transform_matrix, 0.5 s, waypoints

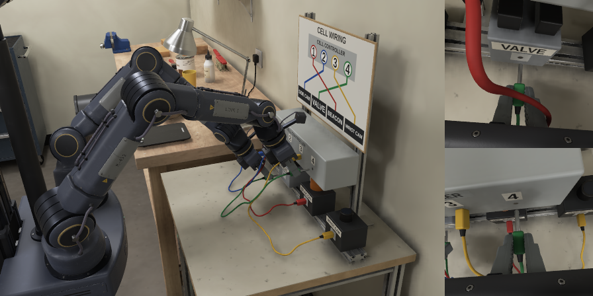R 662 -105 193, 48 7 -87, 1 -100 -7, 14. L 660 101 65, 57 -9 -81, -1 -99 11, 14. Base. Camera 225 -1081 801, 21 87 -45, 96 -26 -5
right matrix: 0.877 0.005 0.481 0.662 -0.031 -0.997 0.067 -0.105 0.480 -0.074 -0.874 0.193; gripper: 0.014
left matrix: 0.818 -0.007 0.575 0.660 0.055 -0.994 -0.091 0.101 0.572 0.106 -0.813 0.065; gripper: 0.014
base: 0.000 0.000 0.000

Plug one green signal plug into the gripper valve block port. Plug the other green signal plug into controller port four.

right matrix: 0.878 0.006 0.479 0.695 -0.030 -0.997 0.067 -0.104 0.478 -0.073 -0.875 0.193; gripper: 0.000
left matrix: 0.822 -0.012 0.569 0.694 0.054 -0.994 -0.099 0.101 0.567 0.112 -0.816 0.065; gripper: 0.000
